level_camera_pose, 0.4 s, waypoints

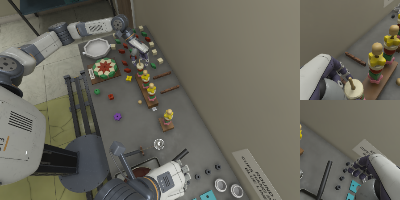R 39 495 2, 0 100 0, 93 0 37, 70, tips 15 5 124, 21 89 126, 4 90 126, -12 90 121, -28 92 108. L -57 629 533, -6 90 -43, -99 0 14, 27, tips 16 -16 124, 15 -72 126, 7 -44 68, -10 -42 60, -21 -40 55. Camera 773, -1 89 45, 100 1 0
R510624251500600500593500537070t500500500i500500500m500500500r500500500l500500500 L486657383494590457401500514027t500500500i500500500m500500500r500500500l500500500

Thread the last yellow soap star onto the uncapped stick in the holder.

R510624251499600500593501537070t500500501 L485654392497590457400499506035t500503500i500490500m499500505r500501504l500500503
